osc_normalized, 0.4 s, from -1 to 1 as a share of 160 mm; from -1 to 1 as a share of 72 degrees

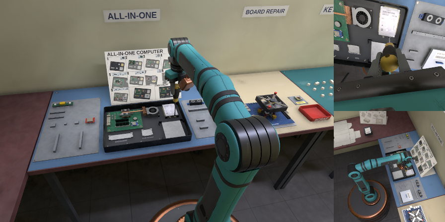R 563 85 179, 0 0 -100, 51 -86 0, 31. Camera -293 213 786, 75 -8 -65, -7 -100 3

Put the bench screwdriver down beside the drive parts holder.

[0.002, -0.001, 0.144, 0.000, 0.002, 0.019, 0.49]
